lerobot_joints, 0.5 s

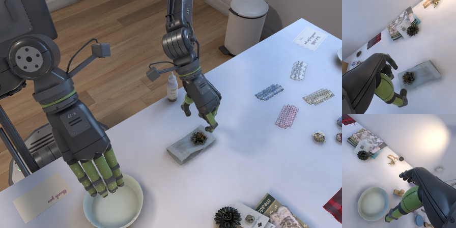R joints 91 10 -75 84 -126 92 -112, 561 28 979, 0 0 -100, 100 0 0, 96, tips 15 -12 123, 21 106 124, 4 106 125, -13 107 122, -28 104 102. L joints 80 67 -92 107 53 -55 60, 522 319 821, 1 -6 -100, -99 -11 -1, 37, tips 15 -11 113, 15 -83 114, 6 -43 74, -10 -40 66, -21 -39 59. Torso joints 335. Camera 873 -40 1484, -49 38 -78, 61 79 -1
{"right_j1.pos": 90.6, "right_j2.pos": 10.0, "right_j3.pos": -75.4, "right_j4.pos": 83.7, "right_j5.pos": -126.4, "right_j6.pos": 92.3, "right_j7.pos": -111.7, "right_grip.pos": 100, "right_thumb_x.pos": 14.9, "right_thumb_y.pos": -12.0, "right_thumb_z.pos": 123.1, "right_index_x.pos": 21.1, "right_index_y.pos": 105.6, "right_index_z.pos": 124.2, "right_middle_x.pos": 3.9, "right_middle_y.pos": 106.3, "right_middle_z.pos": 125.3, "right_ring_x.pos": -12.6, "right_ring_y.pos": 106.7, "right_ring_z.pos": 121.6, "right_little_x.pos": -28.1, "right_little_y.pos": 104.4, "right_little_z.pos": 102.2, "left_j1.pos": 79.9, "left_j2.pos": 67.2, "left_j3.pos": -92.0, "left_j4.pos": 106.8, "left_j5.pos": 52.8, "left_j6.pos": -54.6, "left_j7.pos": 59.7, "left_grip.pos": 38, "left_thumb_x.pos": 15.2, "left_thumb_y.pos": -11.1, "left_thumb_z.pos": 113.4, "left_index_x.pos": 15.5, "left_index_y.pos": -82.8, "left_index_z.pos": 114.4, "left_middle_x.pos": 6.4, "left_middle_y.pos": -43.2, "left_middle_z.pos": 74.0, "left_ring_x.pos": -9.9, "left_ring_y.pos": -40.5, "left_ring_z.pos": 65.6, "left_little_x.pos": -21.5, "left_little_y.pos": -39.3, "left_little_z.pos": 59.2, "t1.pos": 335.1}

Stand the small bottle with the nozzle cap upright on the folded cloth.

{"right_j1.pos": 90.7, "right_j2.pos": 9.9, "right_j3.pos": -75.4, "right_j4.pos": 83.6, "right_j5.pos": -126.3, "right_j6.pos": 92.3, "right_j7.pos": -111.8, "right_grip.pos": 100, "right_thumb_x.pos": 14.9, "right_thumb_y.pos": -12.0, "right_thumb_z.pos": 123.1, "right_index_x.pos": 21.1, "right_index_y.pos": 105.6, "right_index_z.pos": 124.3, "right_middle_x.pos": 3.9, "right_middle_y.pos": 106.3, "right_middle_z.pos": 125.3, "right_ring_x.pos": -12.6, "right_ring_y.pos": 106.7, "right_ring_z.pos": 121.6, "right_little_x.pos": -28.1, "right_little_y.pos": 104.3, "right_little_z.pos": 102.2, "left_j1.pos": 81.6, "left_j2.pos": 69.8, "left_j3.pos": -90.8, "left_j4.pos": 110.1, "left_j5.pos": 55.2, "left_j6.pos": -57.1, "left_j7.pos": 58.3, "left_grip.pos": 41, "left_thumb_x.pos": 15.2, "left_thumb_y.pos": -9.0, "left_thumb_z.pos": 115.2, "left_index_x.pos": 15.5, "left_index_y.pos": -84.0, "left_index_z.pos": 116.3, "left_middle_x.pos": 6.4, "left_middle_y.pos": -43.2, "left_middle_z.pos": 73.7, "left_ring_x.pos": -10.0, "left_ring_y.pos": -40.7, "left_ring_z.pos": 65.2, "left_little_x.pos": -21.3, "left_little_y.pos": -39.3, "left_little_z.pos": 59.3, "t1.pos": 334.8}
